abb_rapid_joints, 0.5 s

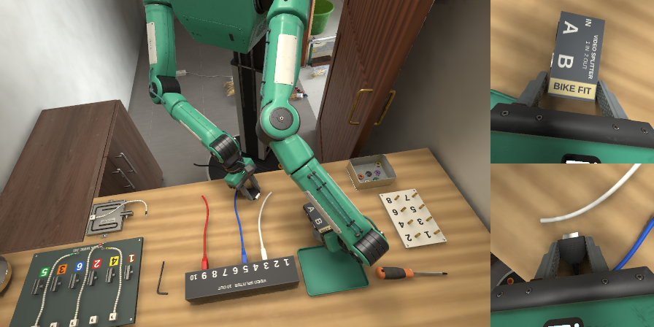R joints 39 -13 -74 66 -140 60 -14, 462 310 18, 6 50 -86, 99 -12 0, 39. L joints 66 15 110 49 -91 -98 -19, 474 588 19, -37 -44 -82, -76 65 0, 73. Torso joints 806. Camera 850 552 830, -49 -33 -81, -48 87 -6
T_ROB_R: MoveAbsJ [38.5,-12.8,-73.9,65.9,-139.7,60.1,-14.1], vmax, fine, tool0;
T_ROB_R: g_MoveTo 39.0;
T_ROB_L: MoveAbsJ [65.7,14.7,110.1,49.2,-91.3,-98.1,-18.9], vmax, fine, tool0;
T_ROB_L: g_MoveTo 73.4;
Set_torso [805.8];

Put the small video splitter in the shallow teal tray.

T_ROB_R: g_MoveTo 29.0;
T_ROB_L: MoveAbsJ [65.6,15.6,110.0,47.4,-91.3,-98.5,-18.0], vmax, fine, tool0;
T_ROB_L: g_MoveTo 33.4;
